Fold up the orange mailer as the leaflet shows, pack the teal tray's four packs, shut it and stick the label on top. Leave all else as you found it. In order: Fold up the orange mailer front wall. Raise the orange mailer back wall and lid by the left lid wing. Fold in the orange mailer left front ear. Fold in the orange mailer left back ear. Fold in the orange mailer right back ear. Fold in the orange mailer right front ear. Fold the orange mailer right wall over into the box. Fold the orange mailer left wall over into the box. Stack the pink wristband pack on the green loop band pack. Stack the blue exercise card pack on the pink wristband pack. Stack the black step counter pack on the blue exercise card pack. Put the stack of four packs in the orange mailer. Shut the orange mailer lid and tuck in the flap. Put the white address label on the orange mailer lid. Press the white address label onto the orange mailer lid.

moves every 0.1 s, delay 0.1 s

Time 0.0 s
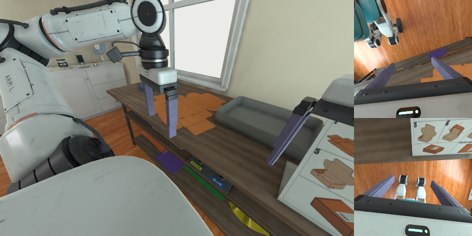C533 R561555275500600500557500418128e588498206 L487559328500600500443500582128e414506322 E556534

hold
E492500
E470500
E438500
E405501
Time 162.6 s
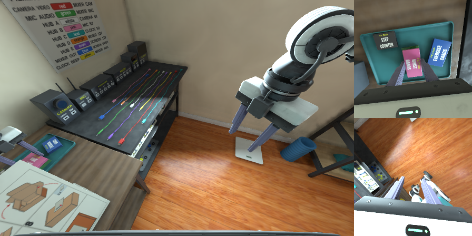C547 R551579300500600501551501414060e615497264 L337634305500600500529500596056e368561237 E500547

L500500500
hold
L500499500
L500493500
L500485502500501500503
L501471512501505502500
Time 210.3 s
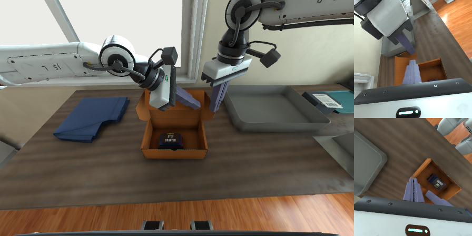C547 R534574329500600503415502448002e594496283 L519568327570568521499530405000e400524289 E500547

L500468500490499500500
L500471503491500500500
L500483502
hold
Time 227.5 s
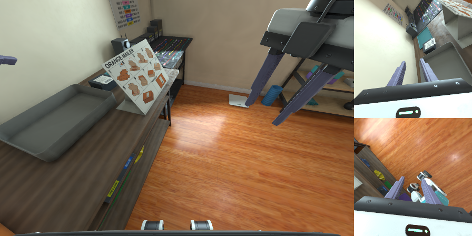C547 R551550300500600500550500414060e616498264 L364535349482544588572567481050e364537223 E500547

B526499458
R499499499 L499499498 B520499468
B514500478
R499500500 L499499498 B507500488
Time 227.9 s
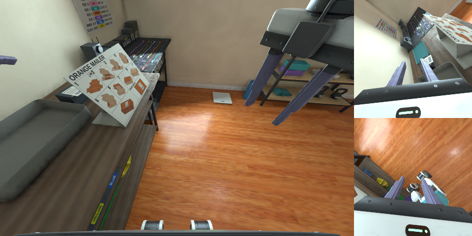C547 R551550300500600500550500414060e616498264 L364535349482544588572567481050e363537222 E500547

L498500497
hold
hold
hold
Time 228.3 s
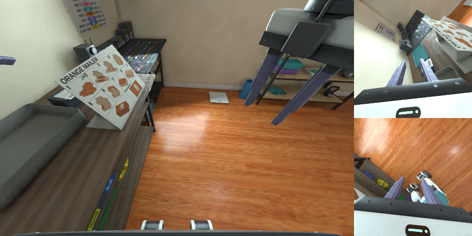C547 R551550300500600500550500414060e616498265 L363534348482543588572567482050e364538222 E500547

hold
hold
hold
R500504500e500504500 L500504500e500504500
R500511500e500511500 L500511500e500511500
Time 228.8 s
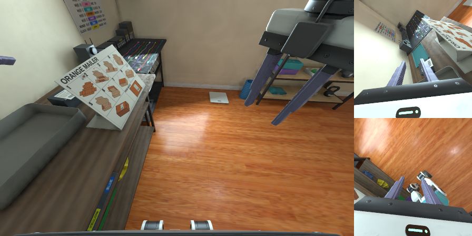C547 R551550300500600500550500414060e616498265 L363534348482543588572567482050e364538222 E500547

R500518500e500518500 L500518500e500518500
R500523500e500522500 L500523500e500521499
R500527500e501524501 L500528500e500523498
R500525500e501523501 L500525500e500522499
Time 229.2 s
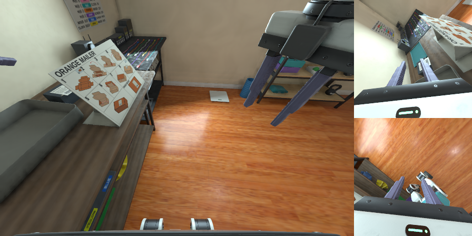C547 R551551300500600500550500414060e616497265 L363535348482543588572567482050e364536222 E500547

R500521500e500521500 L500520500e500520500
R500520500e500521500 L500520500e500521500
R500520500e500520500 L501520500e500521501
R500520500e500520500 L500519500e500520500
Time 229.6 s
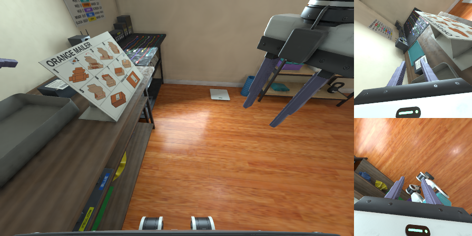C547 R551552300500600500550500414060e616497265 L363536348482543588572567482050e364537221 E500547

R500521500e500520500 L500521500e500520500
R500520500e500520500 L500520500e500520500
R500518500e500519500 L500517500e500519501
R500513500e499517499 L500513500e500518503
